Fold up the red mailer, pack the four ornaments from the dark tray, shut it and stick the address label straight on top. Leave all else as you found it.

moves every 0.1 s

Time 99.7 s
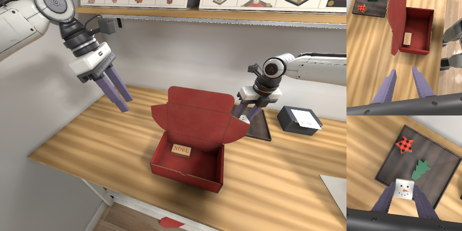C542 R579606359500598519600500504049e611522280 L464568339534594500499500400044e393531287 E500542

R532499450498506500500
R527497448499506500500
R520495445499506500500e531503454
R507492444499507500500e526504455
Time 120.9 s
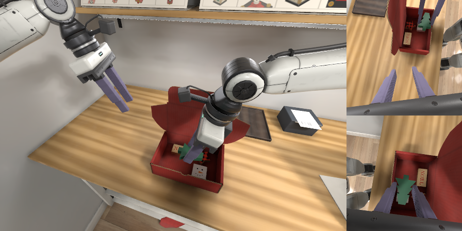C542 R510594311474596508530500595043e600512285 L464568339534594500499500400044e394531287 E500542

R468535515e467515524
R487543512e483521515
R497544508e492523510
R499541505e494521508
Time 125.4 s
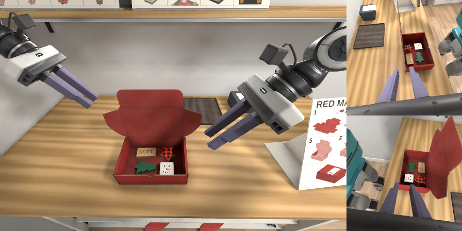C542 R523570305438579496499505600030e625524264 L438564338561579496501495400030e378537272 E500542

R498500500 L498500499
hold
hold
hold
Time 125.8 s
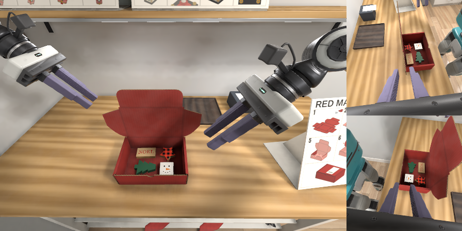C542 R523570305439579495499505600030e625524264 L437564338561579497501495400030e378537272 E500542

R505493520502499499500 L503503500
R508486541503499498500 L504506500
R507488550 L505507500500501500500
R505494550e481496523 L505507500
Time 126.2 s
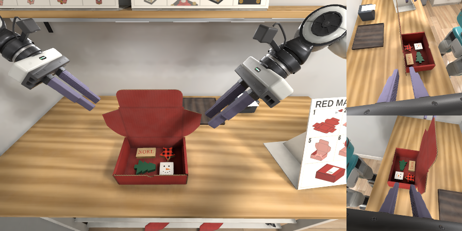C542 R526566322440580496498503600030e620523270 L439567337561579496500495400030e378538272 E500542

R500503549499502501500e478499525 L506506500
R496510545498503502500e477503525 L505506500
R496509528
R498504510 L501501500
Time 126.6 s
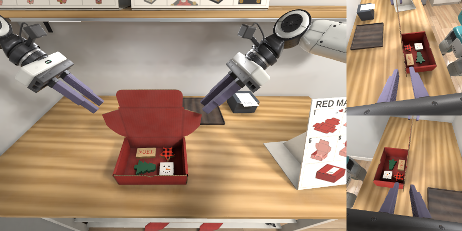C542 R525569337438579496500506600030e612523279 L441569337561579496500495400030e378538272 E500542

hold
hold
hold
hold
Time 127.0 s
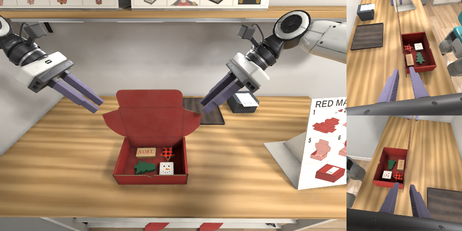C542 R525569337438579496501505600030e612524280 L441569337561579496500495400030e378539272 E500542

L499500500
R499499501 L498500501
hold
R499500500 L500500500
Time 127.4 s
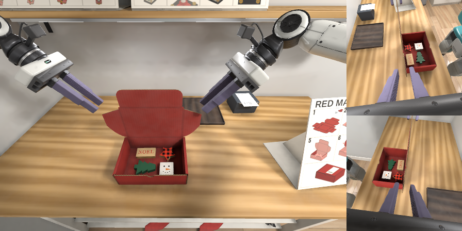C542 R525569337438579497501505600030e612523280 L440569338562579496500495400030e378539272 E500542

hold
hold
R490513500499500500488 L510513499499500500488
R480525499 L520526499
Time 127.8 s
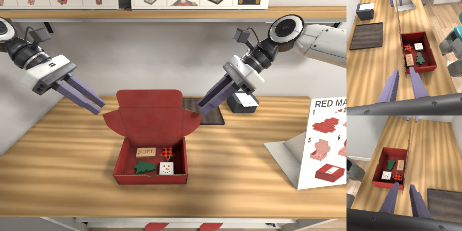C542 R522572337438579496501506600030e611524281 L443572337561579495500494400030e378539272 E500542

R477531499 L524531499
R479529499500500500482 L522528498500500500482
R484522499e491505508 L517521498
R489513499500501500500 L511513499500498500500
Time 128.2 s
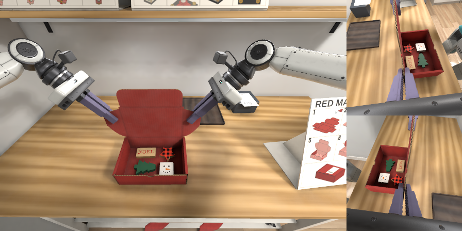C542 R513583337438579496501506600007e607528285 L452583337561579495500494400006e379544273 E500542

R495505499500508500500 L505506499499491500500
R498502497500517499500 L501502498500483501500
R500499496500524498500 L500499496500476501500e481493473
R499499496500528498500 L501499496500472501500
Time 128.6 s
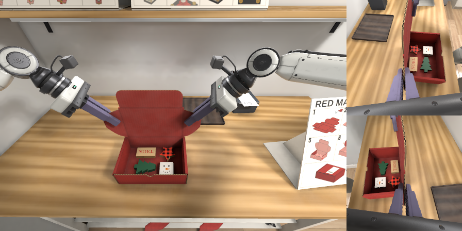C542 R512584335441580512528506596007e610525282 L453584336559580512528494404007e374544266 E500542

R498499497500530498497e504472489 L501499497500471502500
R498499497500530499500 L502499497500471502500
R498499497500529499500 L503499497500471501500
R497499497500528498509 L503500497500471501500
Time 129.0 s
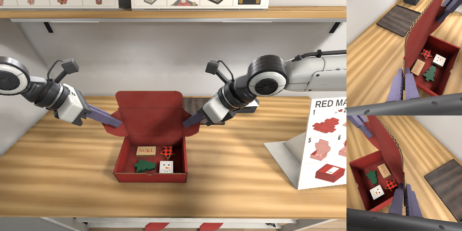C542 R512584334452581534562505578008e610513278 L453584334548581533562496422007e369541258 E500542

R498500499500514499500 L501500499500486500500
R500499502499493502521 L498501501500508499517
R504498503498480503500 L496499502499521499500
R508494503499475503525 L494496502499526499521
